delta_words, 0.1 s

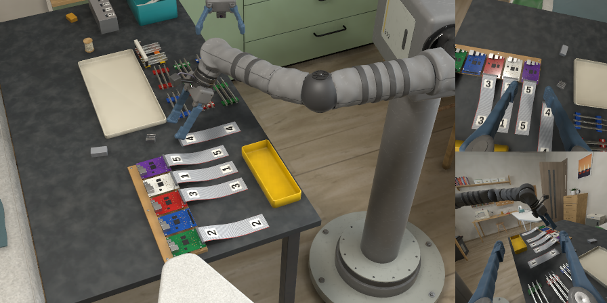R -53 1111 1686, -1 7 -100, -100 0 1, 124. L -178 1212 1343, -49 85 -19, -36 0 93, 60. Camera 1365, -2 70 71, 100 3 0

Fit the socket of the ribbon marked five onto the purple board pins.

R right 0 L right 3 up 2 tipaway 0
